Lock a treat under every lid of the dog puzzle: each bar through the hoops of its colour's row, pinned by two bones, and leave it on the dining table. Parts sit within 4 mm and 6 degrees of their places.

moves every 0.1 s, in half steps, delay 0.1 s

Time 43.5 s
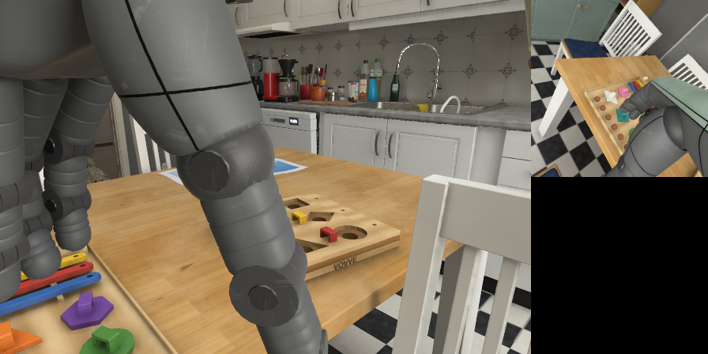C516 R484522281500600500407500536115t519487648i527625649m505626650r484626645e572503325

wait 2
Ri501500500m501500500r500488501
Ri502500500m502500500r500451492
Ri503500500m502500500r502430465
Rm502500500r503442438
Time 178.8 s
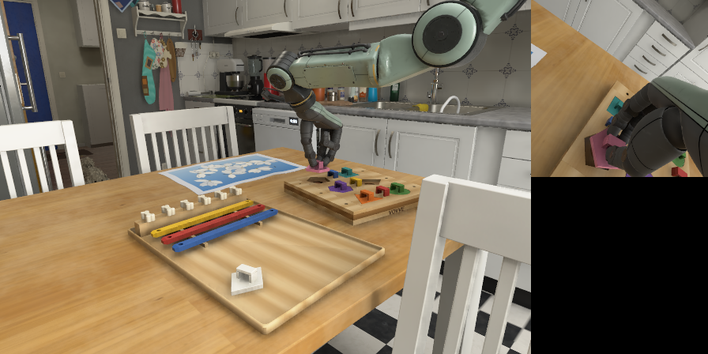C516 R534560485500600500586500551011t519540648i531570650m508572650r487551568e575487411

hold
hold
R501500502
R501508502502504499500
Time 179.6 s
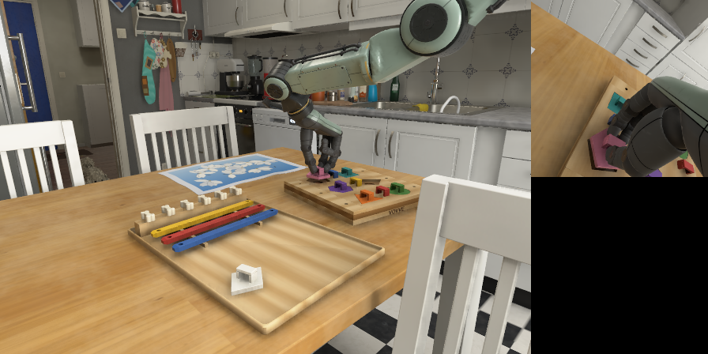C516 R534564485502600501589498545011t519540648i531570650m508572650r487551568e572483414

R500514500500502500500
R500510500
hold
hold
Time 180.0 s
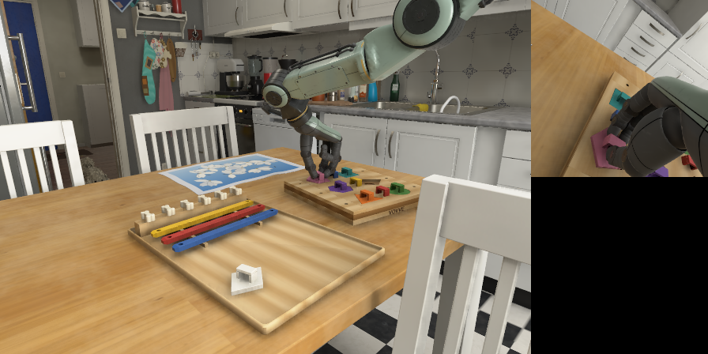C516 R535568485502600502590497543011t519540648i531570650m508572650r487551568e569481415

hold
hold
Rt501505499i499496499m500497499
Rt500499500i500499500m500499500
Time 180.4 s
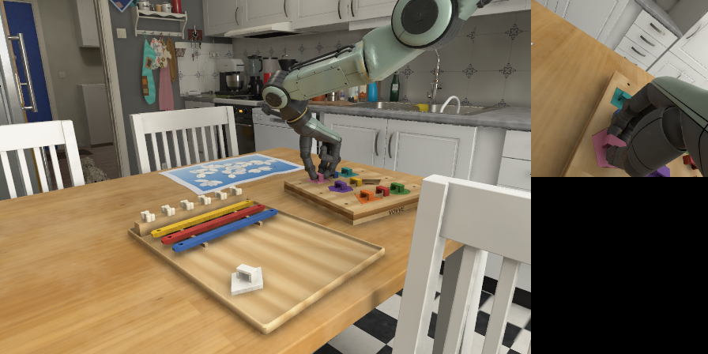C516 R534568485503600502590497543011t519540648i531570650m508572650r487551568e569481416

R500502500i500501500m500501500
hold
Rt500500499i500502500m500502500
Rt500499500
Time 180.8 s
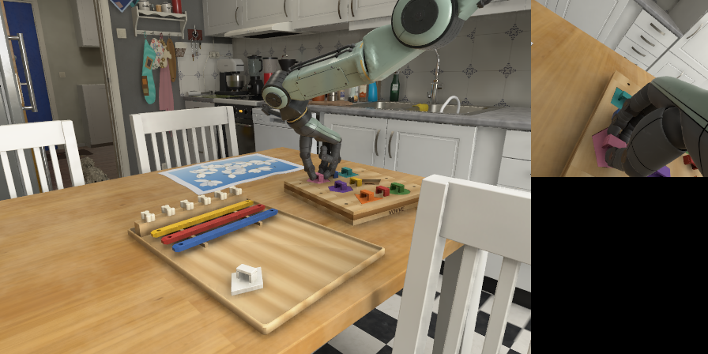C516 R534568485503600502590497543015t519538648i531571650m509573650r487551568e569481416

Rt500495500i500505500m500505500r500500501
Ri500506500r500498505
Rr500499506
Rt501500500r500499507
R500486500500498500500m500502500r500499506
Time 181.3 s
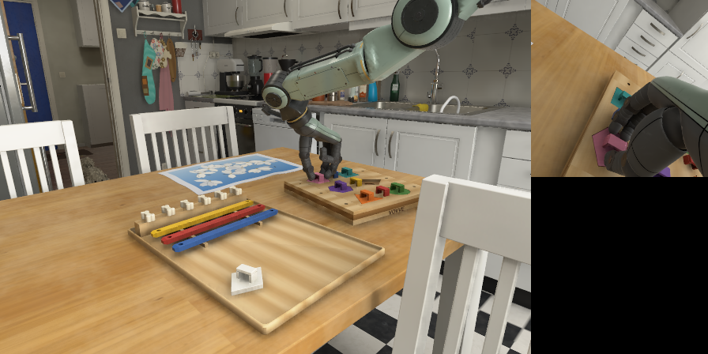C516 R534568485503600502590497543024t519534648i531577650m508577650r487549573e569481416

R498462496500494500500r500499505
R495458483500484500500
R488472466500470500500
R483484453500460500500m500499500
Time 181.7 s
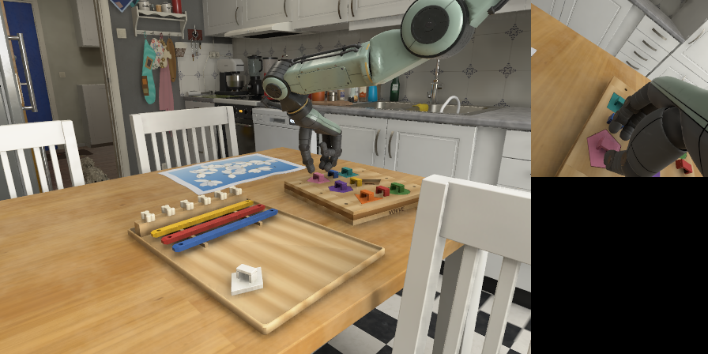C516 R534562483502600502587497549025t520534648i531578650m508579650r487548579e573486411

R480492446500452500500
R478498442500444500500
R477500438500442500500
R477500438500442500500
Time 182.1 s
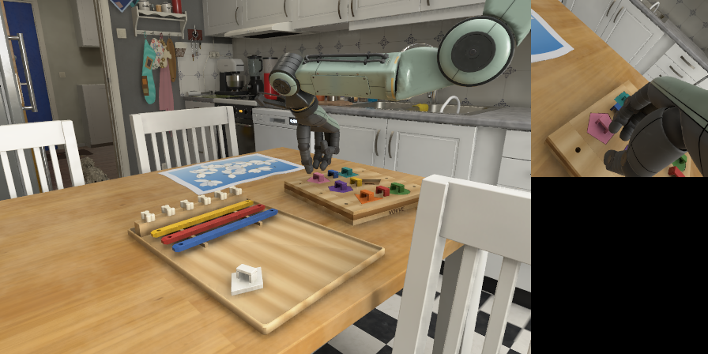C516 R529560472502600502564497577024t520534648i531578650m508578650r487548579e584497397

R477500438498442501500
R474502437499442503500
R474502437499442503500
R477502438498442501500
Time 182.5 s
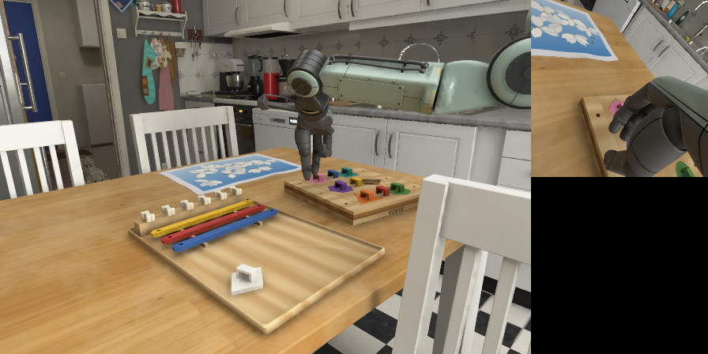C516 R524559458500600503524497597024t520534648i531578650m508578650r487548579e596504385

R477500438498440501500
R475500439498442501500
R475502439498442501500
R475502439498442501500
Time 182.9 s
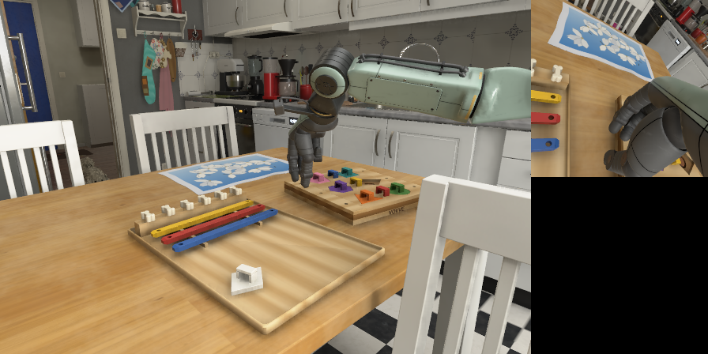C516 R518559444500600502479498598024t520534648i531578650m508578650r487548579e607507378

R477500438499442503500
R475500439499442503500
R475502439498442501500
R475502439497442499500
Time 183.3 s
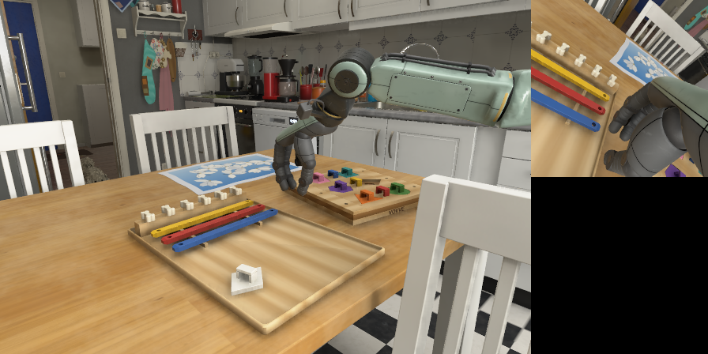C516 R513559430499600502438498579024t520534648i531578650m508578650r487548579e615508375

R474502437497442499500
R474500437498442501500
R475500439496442502500
R475500439496442502500
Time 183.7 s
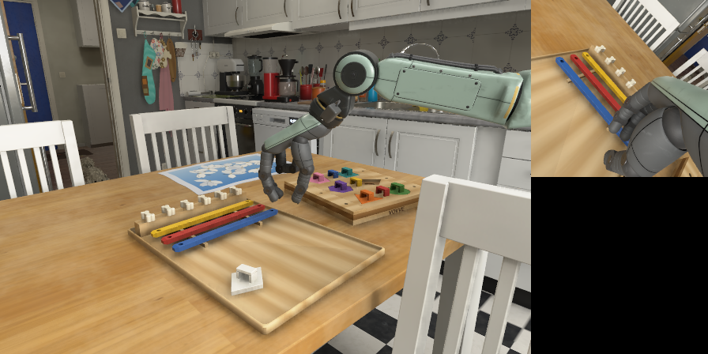C516 R507559414499600502408499539024t520534648i531578650m508578650r487548579e616509374

R475502439497442499500
R473502440497442499500
R473500440497442499500
R475500439497442499500
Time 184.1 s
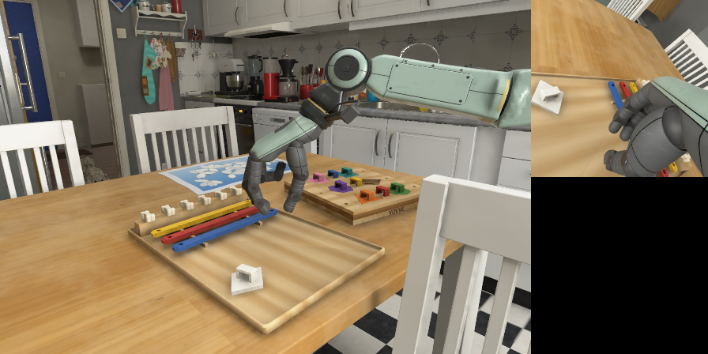C516 R501559401499600501400499495024t520534648i531578650m508578650r487548579e610508376

R474502437497440499500
R474500437497442499500
R475500439497442499500
R475502439497442499500
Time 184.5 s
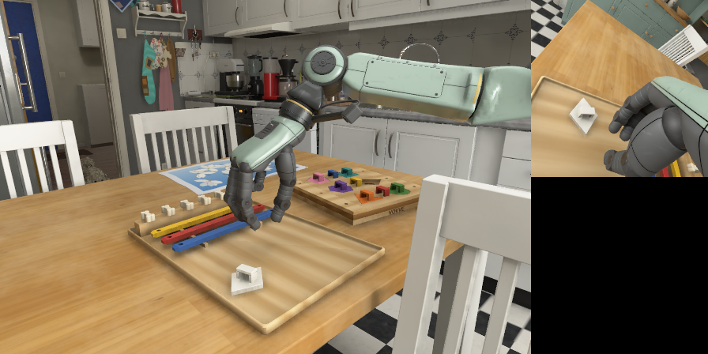C516 R496560387500600501413500451024t520534648i531578650m508578650r487548579e600506379

R476508441497444499500
R477514445497448499500
R482520457497460499500
R487526475497474499500
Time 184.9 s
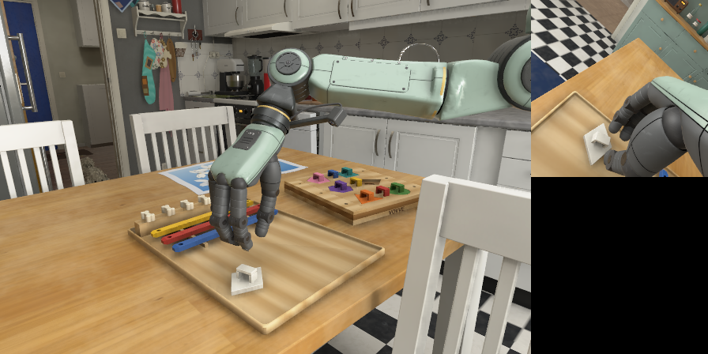C516 R491562374500600501440500420024t520534648i531578650m508578650r487549579e587502380

R495520487
R498506496500498500500
hold
hold
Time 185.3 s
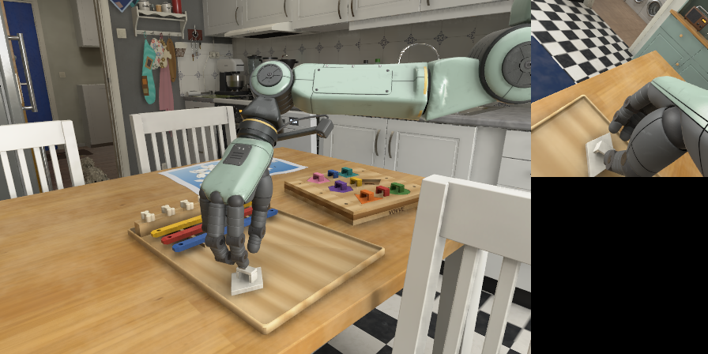C516 R490565372500600500446500416024t520534648i531578650m508578650r487549579e585501380

R500514500500498500500
R500526500
R500526500
R500522500
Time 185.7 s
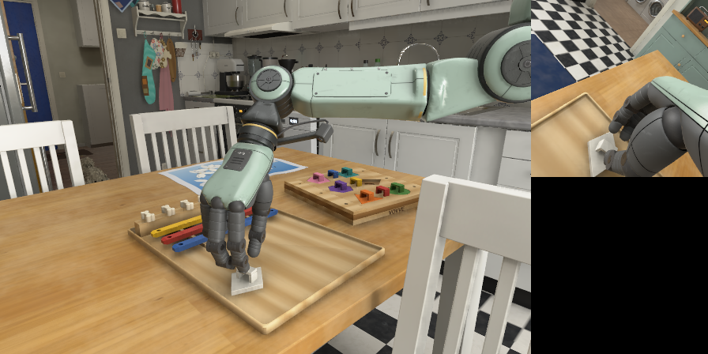C516 R490569372500600500447500415024t520534648i531578650m508578650r487549579e584500380

R502518499
R500516500
R501510502
hold
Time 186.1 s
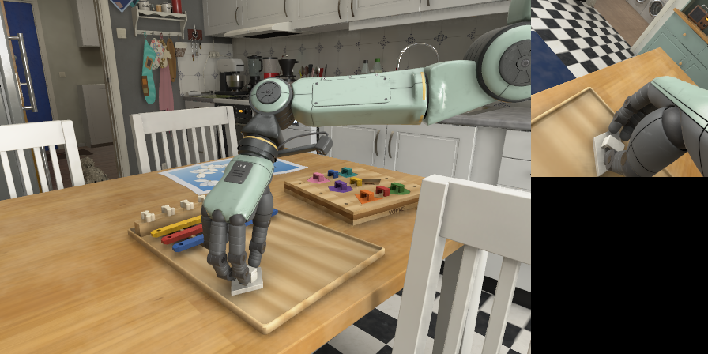C516 R490573372500600500447500415024t520534648i531578650m508578650r487549579e584500380

hold
hold
Rt500502500i500495499m500497500
Rt500503500i500494499m500495500
R499500498t500503501i500494500m500495500
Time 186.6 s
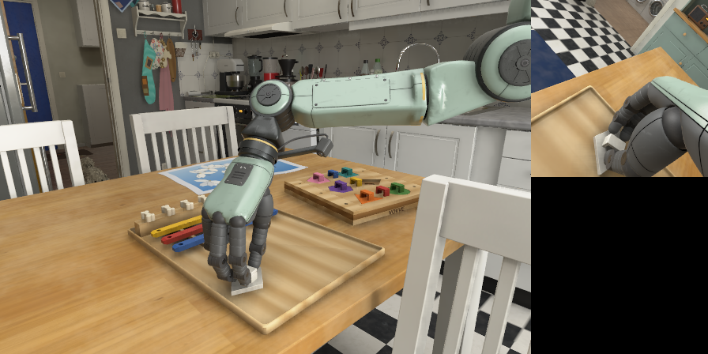C516 R490573372500600500447500415021t520535648i531575650m508576650r487549579e584500380

Rt500503500i500496500m500495500
Rt500504500i500496500m500495500
Rt500505500i500495500m500495500
Rt500502500i499499500m500499500
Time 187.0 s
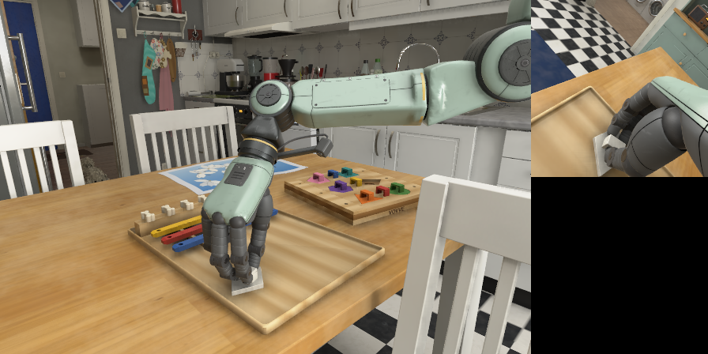C516 R490573372500600500447500415013t520538649i531570650m509570650r487549579e584500380

Rt500507498i499498499m499498498r500500498
R501500502t501512496i499496498m499496497r500500496
Rt501513496i499494498m499495497
R501490502t501513496i499492497m500493497r500500496
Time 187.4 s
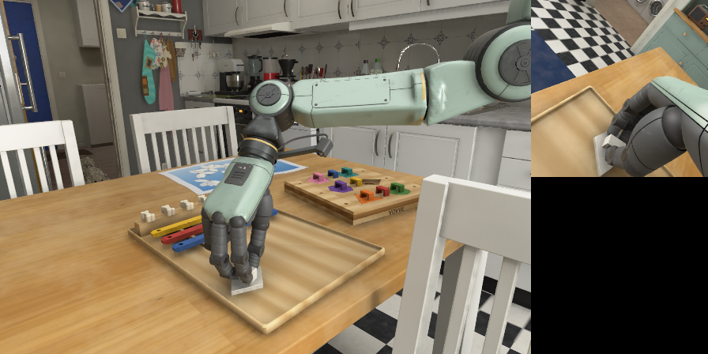C516 R490573372500600500447500415012t520540648i531570650m508571649r487549576e584500380

R500472500m500493498r500500497
R508450508r500500497
R519436525500502500500i498493498r500501497
R534440545500506500500
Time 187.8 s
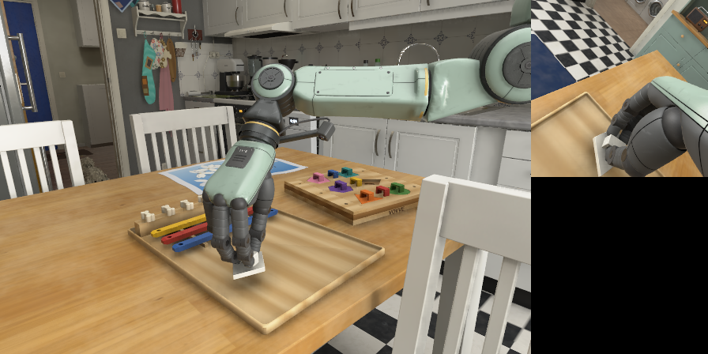C516 R491565373500600500447500415011t520540648i531569650m508570650r487549573e585501380

R548456564499510498500r500501497
R558476578499510498500
R560490583499510498500r500501497
R559496584499512498500
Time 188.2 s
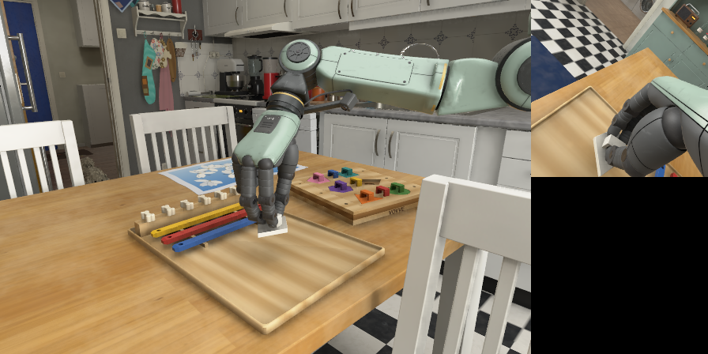C516 R502556388499600500441500419011t520540648i530570650m508570650r487550569e594504382

R560500583499512498500
R562502582501510497500
R560500583502510499500
R561500585502510499500
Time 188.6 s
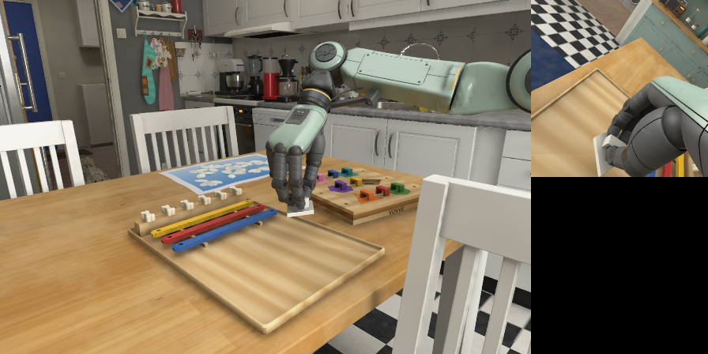C516 R517556409499600499434499425011t520540648i530570650m508570650r487551568e603506385

R563502584501512497500
R561502585501512497500
R560500583501510497500
R560500583501510497500
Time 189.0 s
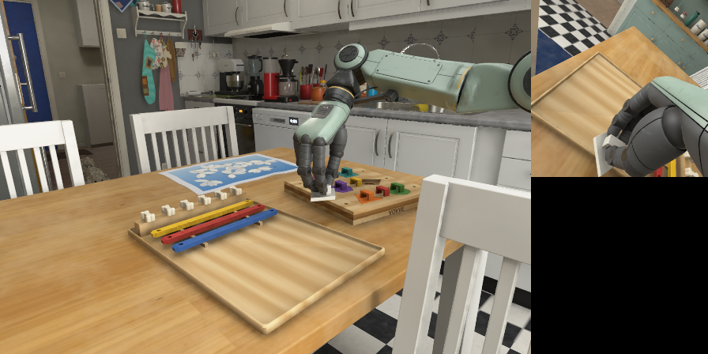C516 R529556425499600499428499431011t520540648i530570650m508570650r487551568e606506388

R560500583502512499500
R560500583502512499500
R561500585501510497500
R561500585501510497500
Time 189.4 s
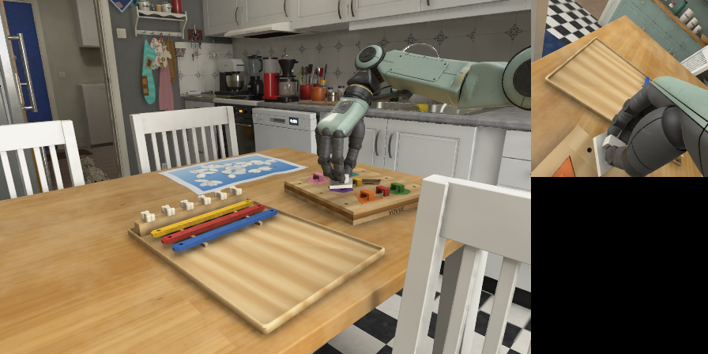C516 R542556443499600500422499437011t520540648i530570650m508570650r487551568e609505393

R560500583502512499500
R560500583502512499500
R562502582501510497500
R560504581501510497500
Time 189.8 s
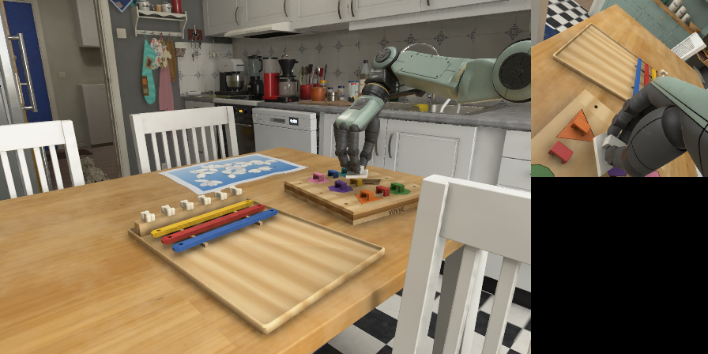C516 R556556462499600500417499444011t520540648i530570650m508570650r487551568e610503402

R555510575502510499500
R544516560502508499500
R529522538
R515518520501502497500
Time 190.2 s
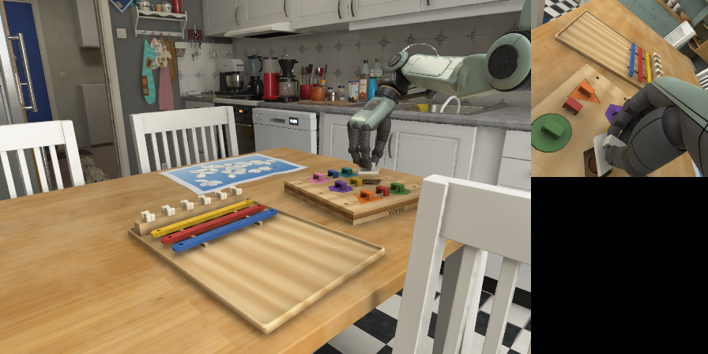C516 R567559477499600500414499449011t520540648i530570650m508570650r487551568e612499413

R503508507
hold
R499500498
R502500499
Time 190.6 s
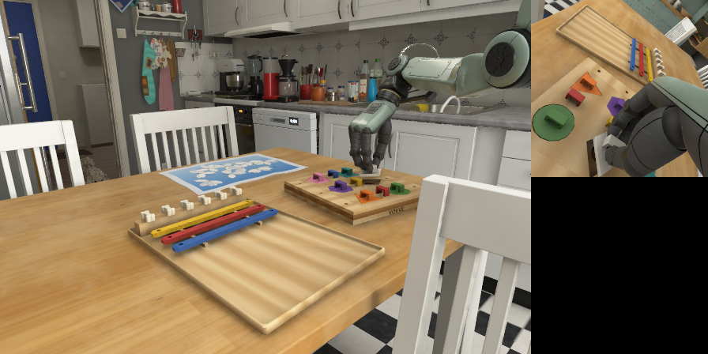C516 R568561478500600500413500450011t520540648i530570650m508570650r487551568e613498415

R502508499501502502500
R501522497500502504500
R501528497
R500522500
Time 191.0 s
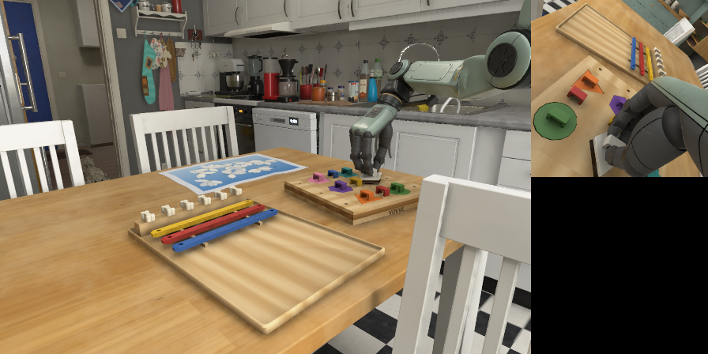C516 R568565478498600500413498451011t520540648i530570650m508570650r487551568e613498415

R500518500
R500514500
R499510498
Rt500512497m499493497r500501500
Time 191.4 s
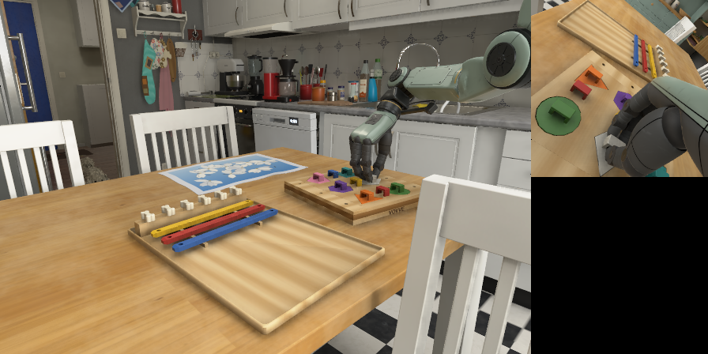C516 R568568478498600500413499451011t520540648i530570650m508570650r487551568e613498415

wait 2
Rt500510498i500495499m500495498
Rt500503499i500499499m500498499
Rt500500499i500501500m500501500
Rt500499500
R501500502i500501500m500501500
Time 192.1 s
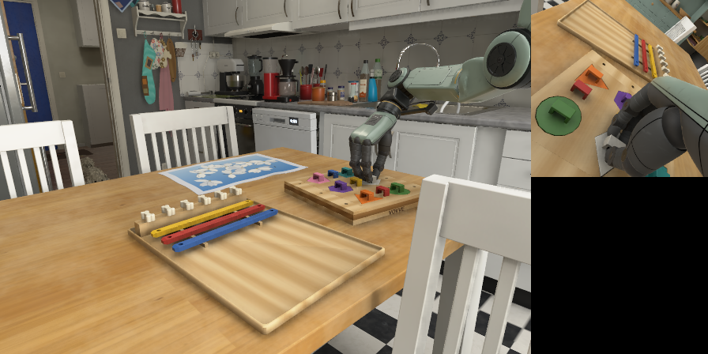C516 R568568478498600500413499451013t519538649i531570650m508570650r487552568e613498415

Rt500499500i500501500m500501500
Rt500497500i500503500m500503500
Rt500495500i500507500m500507500r500498503
Rt500496500r500499506
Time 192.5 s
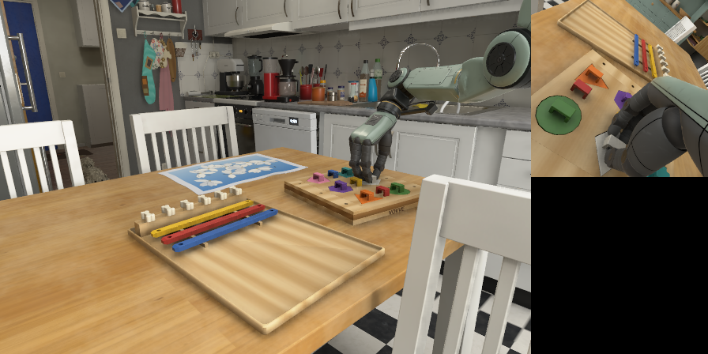C516 R568568478498600500413499451019t519535649i531573650m508573650r487551568e613498415

R499500498t501499500r500499506
Rt501501500r500499507
Rm500503500r500499506
R499498498t500501500m500504501r500499505
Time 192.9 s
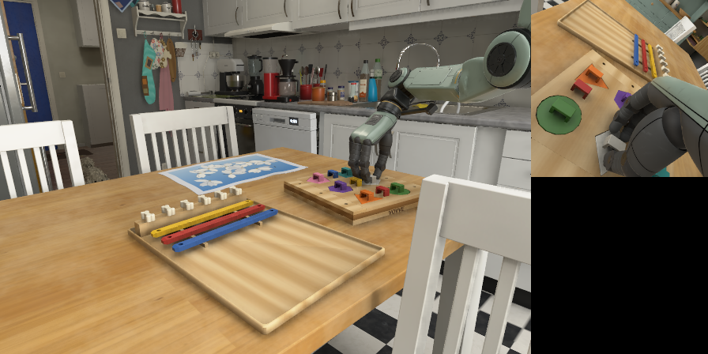C516 R568568478498600500413498451025t520533649i531578650m508576649r487549576e613498415

R497478497500502500500
R485458491500508500500m501504501
R456460473500524500500m501500500
R428476452500538500500m500498500
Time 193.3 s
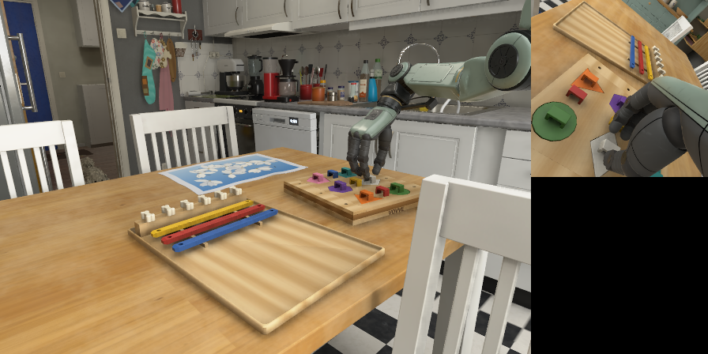C516 R565562477498600500410499455026t520534649i531578650m508580650r487549580e613501410

R414488443499546503500
R411494442499548503500
R411498442499548503500
R412500443502550504500
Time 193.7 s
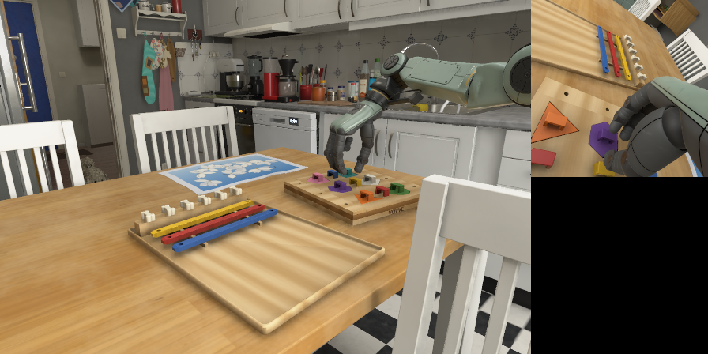C516 R549559466498600500401498484025t520534649i531578650m508578650r487549580e613505397

R414502445502548504500
R417500446500544504500
R422500448500542504500
R428500452501540502500
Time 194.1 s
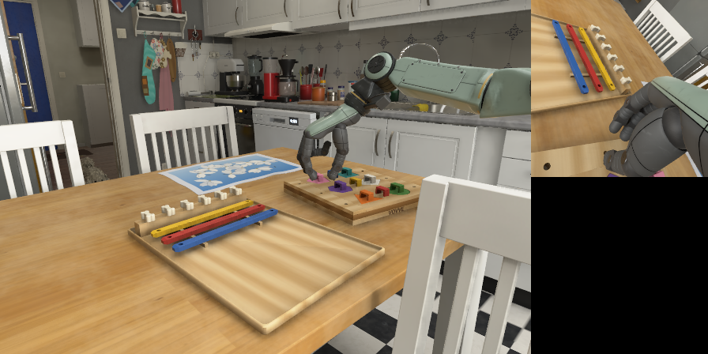C516 R528559452497600501403497524025t520534649i531578650m508578650r487549580e614508382

R431502453501536502500
R430502455502536504500
R432504457502536504500
R435508458501536502500
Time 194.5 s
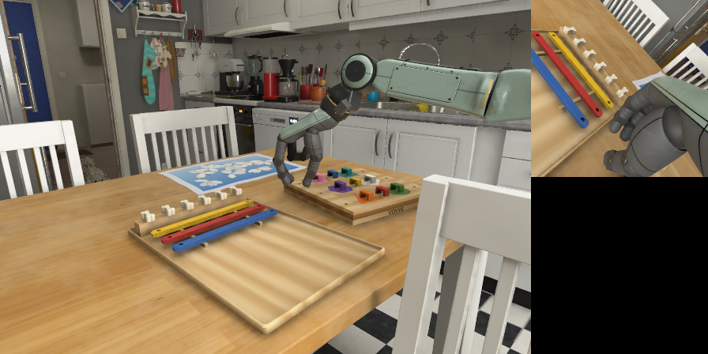C516 R514560443497600502412497548025t520534649i531578650m508578650r487549580e613508379

R435516458501534502500
R441520462501532502500
R458526472501522502500
R476528484501512502500
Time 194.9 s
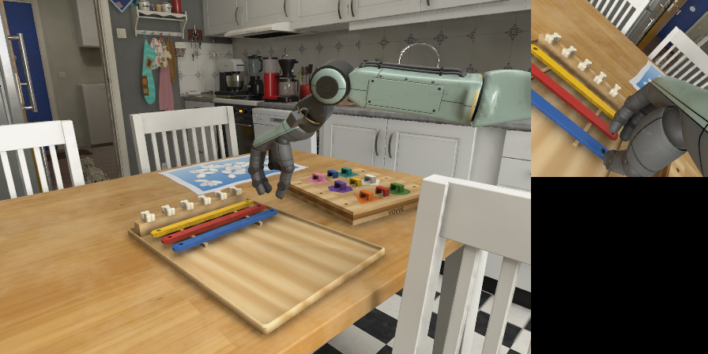C516 R500563434497600504428495569025t520534649i531578650m508578650r487549580e605507379

R491516495
R500504500
R502500499498500501500
hold
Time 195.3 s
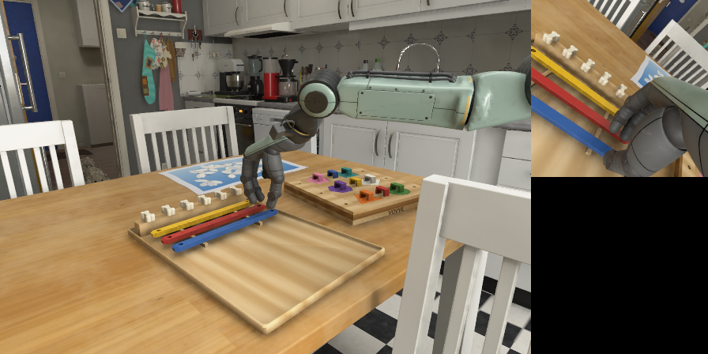C516 R497567432497600504432495573025t520534649i531578650m508578650r487549580e603506379

hold
R500512500t500502500i500499500m500498500
R501524502i500498500
R501526502t500501500
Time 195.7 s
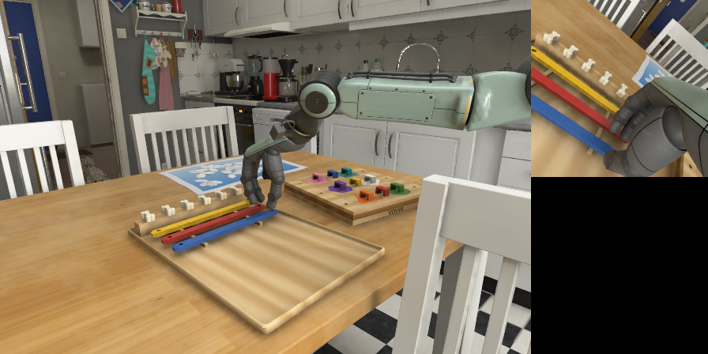C516 R497569432497600503432495573023t520535649i531578650m508577650r487549580e603506379

R500522500
R500520500
R500516500
R500508500m500501500
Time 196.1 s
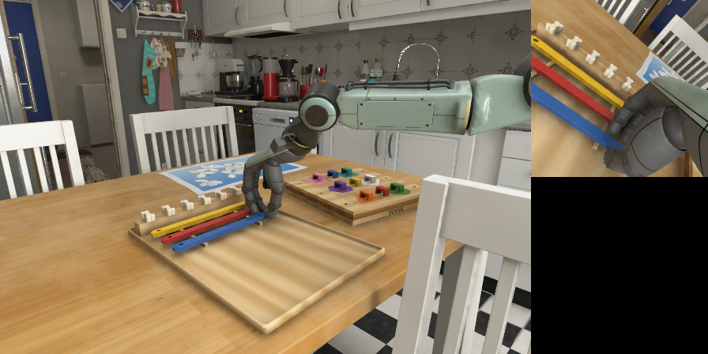C516 R497573432497600503432495573022t520536649i531576650m508576650r487549580e602506379

hold
hold
Rt500504500i500496500m500495500
Rt500506500i500495500m500494500
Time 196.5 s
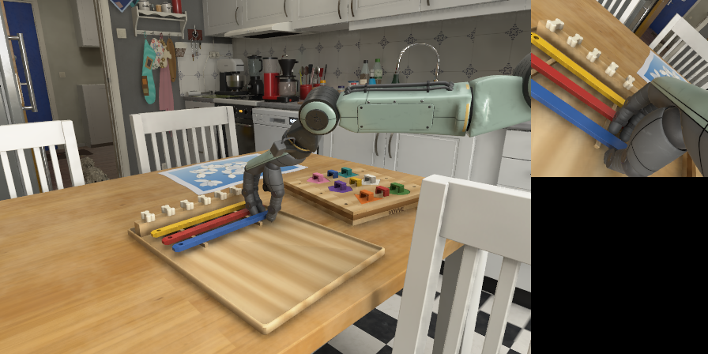C516 R497574432497600503432495573022t520536649i531576650m508577650r487549580e602506379

Ri500494500m500494500
Rt500505500i500494500m500494500
Rt500505498i500497499m500497498
Rt501515495i499494497m500493496r500500497
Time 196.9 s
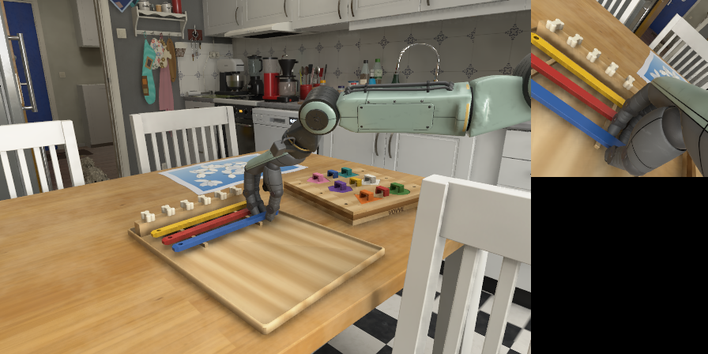C516 R497574432496600504432495573013t520539650i531571651m508571651r487549580e602506379

Rt502525490i498490495m499490494r500500496
Rt502526490i498489495m499488494
R499490498i498488496r500500497
R500470500r500500497
